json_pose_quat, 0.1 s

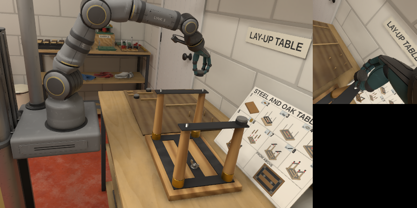R 582 13 317, 3 1 -100, 96 28 3, 28, tips 13 18 104, 20 59 105, 5 59 105. Base. Camera 119 -835 571, 30 87 -40, 95 -29 9
{"arm": {"position": [0.582, 0.013, 0.317], "rotation": [0.009, 0.598, 0.801, 0.011], "gripper": 0.028, "thumb": [0.013, 0.018, 0.104], "index": [0.020, 0.059, 0.105], "middle": [0.005, 0.059, 0.105]}, "base": [0.000, 0.000, 0.000]}

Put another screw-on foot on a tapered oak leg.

{"arm": {"position": [0.587, -0.007, 0.320], "rotation": [0.008, 0.504, 0.864, 0.012], "gripper": 0.013, "thumb": [0.015, 0.038, 0.099], "index": [0.019, 0.050, 0.103], "middle": [0.005, 0.050, 0.102]}}
